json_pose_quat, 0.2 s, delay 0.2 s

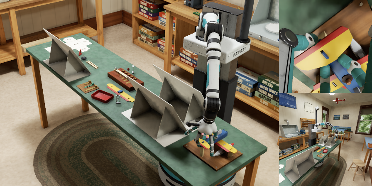R 588 392 106, 0 -10 -99, -99 15 -1, 44, tips 0 -32 147, 98 -32 141, 18 24 146, -18 23 147, -89 -29 145. Base. Camera 1962 1235 1395, -61 -58 -53, -69 72 0
{"arm": {"position": [0.588, 0.392, 0.106], "rotation": [0.034, 0.652, -0.756, 0.037], "gripper": 0.044, "thumb": [0.000, -0.032, 0.147], "index": [0.098, -0.032, 0.141], "middle": [0.018, 0.024, 0.146], "ring": [-0.018, 0.023, 0.147], "little": [-0.089, -0.029, 0.145]}, "base": [0.000, 0.000, 0.000]}

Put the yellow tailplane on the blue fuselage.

{"arm": {"position": [0.587, 0.392, 0.110], "gripper": 0.058, "thumb": [0.000, -0.039, 0.146], "index": [0.105, -0.035, 0.136], "middle": [0.022, 0.030, 0.146], "ring": [-0.023, 0.031, 0.147], "little": [-0.101, -0.033, 0.138]}}
